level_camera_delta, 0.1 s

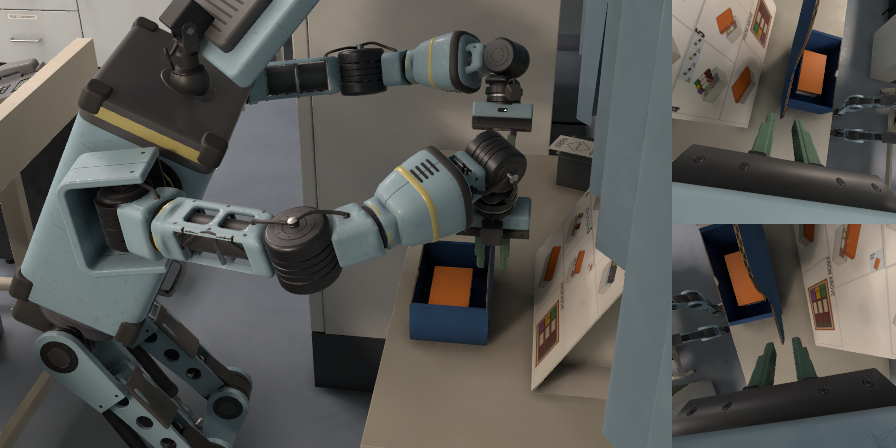R 216 871 1335, 5 97 24, 98 0 -19, 24. L 274 881 1665, -10 85 -52, -98 0 19, 24. Base. Camera 1085, -2 51 86, 100 4 0

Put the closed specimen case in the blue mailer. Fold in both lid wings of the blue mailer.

R498517507500500499500 L503515491500500499500 B500500500
